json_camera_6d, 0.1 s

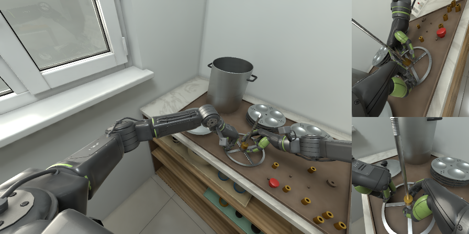R 309 125 645, -62 56 56, 11 -64 76, 37, tips 15 21 124, 23 73 125, 7 73 125, -10 41 66, -22 39 60. L 221 133 660, 1 73 69, -98 14 -13, 0, tips 13 -45 122, 24 -46 122, 6 -53 125, -10 -43 56, -22 -42 51. Base. Camera 1437, 0 -73 -68
{"right": {"position": [0.309, 0.125, 0.645], "rotation": [-0.780, -0.531, -0.331, 0.113, -0.639, 0.761], "gripper": 0.037, "thumb": [0.015, 0.021, 0.124], "index": [0.023, 0.073, 0.125], "middle": [0.007, 0.073, 0.125], "ring": [-0.010, 0.041, 0.066], "little": [-0.022, 0.039, 0.060]}, "left": {"position": [0.221, 0.133, 0.660], "rotation": [0.192, 0.674, -0.714, -0.981, 0.139, -0.133], "gripper": 0.000, "thumb": [0.013, -0.045, 0.122], "index": [0.024, -0.046, 0.122], "middle": [0.006, -0.053, 0.125], "ring": [-0.010, -0.043, 0.056], "little": [-0.022, -0.042, 0.051]}, "base": [0.000, 0.000, 0.000]}

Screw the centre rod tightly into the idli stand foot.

{"right": {"position": [0.309, 0.124, 0.646], "rotation": [-0.779, -0.533, -0.330, 0.115, -0.639, 0.760], "gripper": 0.034, "thumb": [0.015, 0.023, 0.124], "index": [0.023, 0.070, 0.125], "middle": [0.007, 0.070, 0.125], "ring": [-0.010, 0.041, 0.066], "little": [-0.021, 0.039, 0.059]}, "left": {"position": [0.220, 0.136, 0.662], "rotation": [0.193, 0.674, -0.713, -0.981, 0.135, -0.138], "gripper": 0.000, "thumb": [0.020, -0.073, 0.105], "index": [0.020, -0.037, 0.117], "middle": [0.004, -0.037, 0.115], "ring": [-0.010, -0.043, 0.056], "little": [-0.022, -0.042, 0.051]}, "base": [0.000, 0.000, 0.000]}
